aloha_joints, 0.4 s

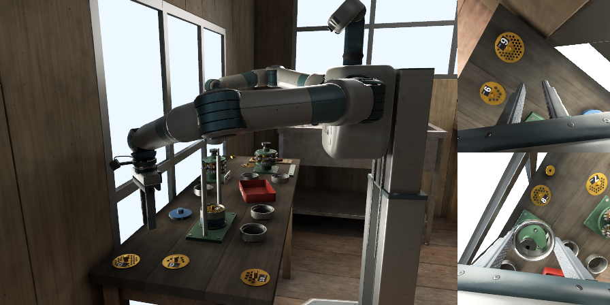R joints 108 61 -113 96 -83 82 -74, 600 -447 1002, 0 -1 -100, -96 -29 0, 85. L joints 90 38 -107 82 -87 73 -99, 687 278 880, -1 0 -100, 61 -79 0, 38. Torso joints 731. Base. Camera 324 1200 1323, 12 -97 -23, -99 -12 -1
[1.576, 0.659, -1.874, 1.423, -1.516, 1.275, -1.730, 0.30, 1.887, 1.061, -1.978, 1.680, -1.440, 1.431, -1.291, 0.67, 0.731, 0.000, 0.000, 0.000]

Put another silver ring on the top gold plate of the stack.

[1.526, 0.688, -1.863, 1.182, -1.481, 1.260, -1.999, 0.30, 1.865, 0.878, -1.953, 1.758, -1.418, 1.384, -1.057, 0.59, 0.731, 0.000, 0.000, 0.000]
